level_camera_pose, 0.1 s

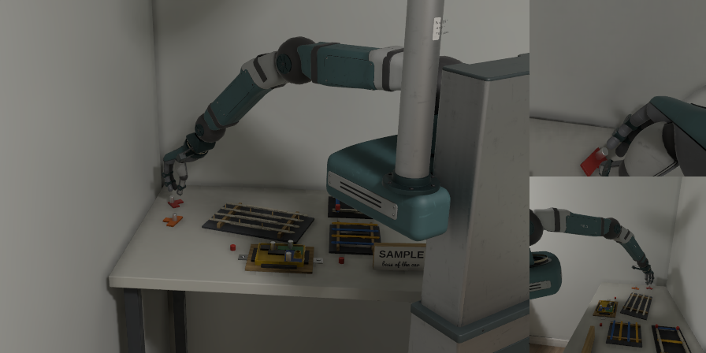R -236 716 1767, -6 100 6, -70 -9 70, 16, tips 15 31 125, 21 62 126, 4 63 125. Camera 768, 0 36 93, 100 0 0
R441679692494600506430491570016t500500500i500500500m500500500

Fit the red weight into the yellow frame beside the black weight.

R439682694493600506430491570017
